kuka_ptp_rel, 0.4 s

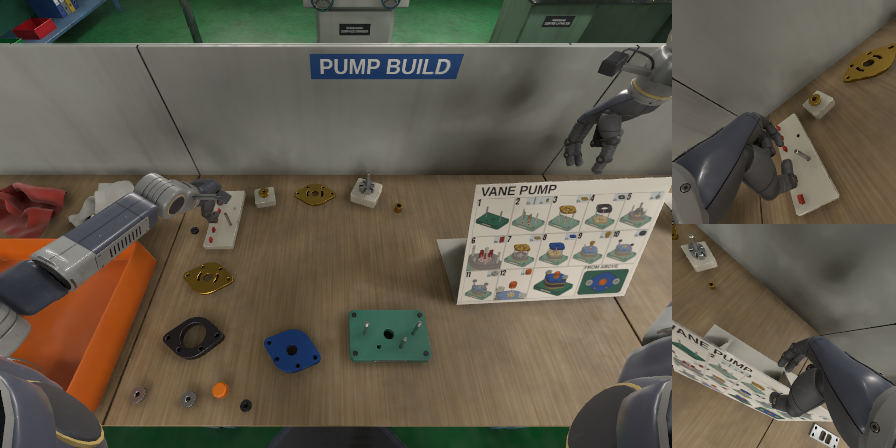R joints 46 89 -59 32 65 -96 -19, 560 -495 304, -47 -1 -88, 88 2 -47, 40, tips 15 20 124, 24 75 125, 6 74 125, -10 40 66, -21 39 60. L joints 56 64 -95 73 46 -41 31, 614 313 88, 7 0 -100, -100 0 -7, 12, tips 18 -28 107, 17 -66 108, 6 -43 74, -10 -40 66, -21 -39 59. Torso joints 653. Base. Head 0 53. Camera 109 0 705, 60 0 -80, 0 -100 0

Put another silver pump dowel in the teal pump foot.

R: PTP_REL {A1 -0.09, A2 0.03, A3 -0.01, A4 -0.19, A5 -0.01, A6 0.05, A7 -0.08}
R: GRIP(40.1)
L: PTP_REL {A1 -1.75, A2 -1.19, A3 0.25, A4 -2.29, A5 -1.16, A6 1.21, A7 0.35}
L: GRIP(11.5)
